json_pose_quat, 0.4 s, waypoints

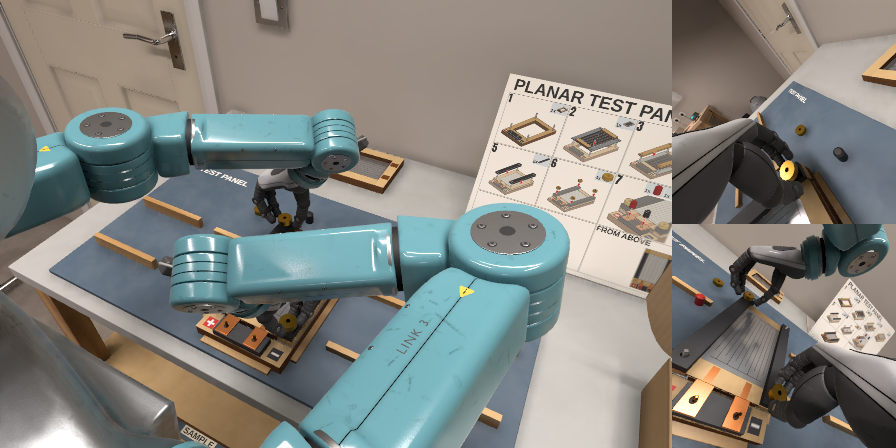R 386 -68 70, 0 0 -100, 96 -27 0, 16, tips 14 32 123, 24 64 125, 7 62 125. L 573 56 68, 0 0 -100, -1 -100 0, 31, tips 15 -24 124, 24 -70 126, 7 -70 126. Base. Camera 64 -313 614, 66 35 -67, 47 -88 0
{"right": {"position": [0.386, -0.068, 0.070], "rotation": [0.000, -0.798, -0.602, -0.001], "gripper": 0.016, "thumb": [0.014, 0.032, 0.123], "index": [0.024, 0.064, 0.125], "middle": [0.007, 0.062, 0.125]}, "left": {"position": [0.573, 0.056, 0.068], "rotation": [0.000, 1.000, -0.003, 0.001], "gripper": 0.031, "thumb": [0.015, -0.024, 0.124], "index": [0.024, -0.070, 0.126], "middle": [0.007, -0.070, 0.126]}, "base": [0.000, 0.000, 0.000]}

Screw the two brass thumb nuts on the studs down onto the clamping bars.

{"right": {"position": [0.387, -0.066, 0.071], "rotation": [0.000, -0.787, -0.616, -0.001], "gripper": 0.003, "thumb": [0.013, 0.032, 0.123], "index": [0.024, 0.063, 0.125], "middle": [0.007, 0.061, 0.124]}, "left": {"rotation": [0.000, 1.000, -0.012, 0.001], "gripper": 0.020, "thumb": [0.015, -0.029, 0.124], "index": [0.024, -0.064, 0.126], "middle": [0.007, -0.064, 0.126]}}
